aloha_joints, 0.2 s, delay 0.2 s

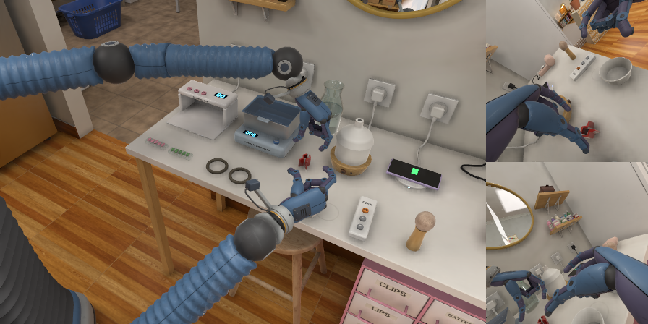R joints 51 15 -14 87 50 -33 53, 995 -124 147, 43 89 -14, 89 -39 23, 44, tips 15 0 143, 15 82 142, 7 35 80, -9 31 71. L joints 100 11 -81 38 96 -60 -23, 1073 44 90, -1 0 -100, -69 73 1, 42, tips 15 -1 143, 15 -81 142, 7 -35 81, -9 -31 71. Torso joints 203. Camera 678 -712 750, 19 72 -66, 97 -25 0
[1.738, 0.192, -1.410, 0.671, 1.668, -1.046, -0.395, 0.36, 0.015, -0.001, 0.143, 0.015, -0.081, 0.142, 0.007, -0.035, 0.081, -0.009, -0.031, 0.071, 0.883, 0.257, -0.240, 1.521, 0.865, -0.579, 0.926, 0.37, 0.015, 0.000, 0.143, 0.015, 0.082, 0.142, 0.007, 0.035, 0.080, -0.009, 0.031, 0.071, 0.203]

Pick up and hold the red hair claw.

[1.718, 0.182, -1.414, 0.655, 1.663, -1.021, -0.408, 0.36, 0.014, -0.001, 0.143, 0.015, -0.081, 0.143, 0.007, -0.034, 0.081, -0.009, -0.031, 0.071, 0.894, 0.253, -0.251, 1.499, 0.885, -0.570, 0.909, 0.37, 0.014, 0.000, 0.143, 0.015, 0.083, 0.142, 0.007, 0.035, 0.080, -0.009, 0.031, 0.071, 0.203]
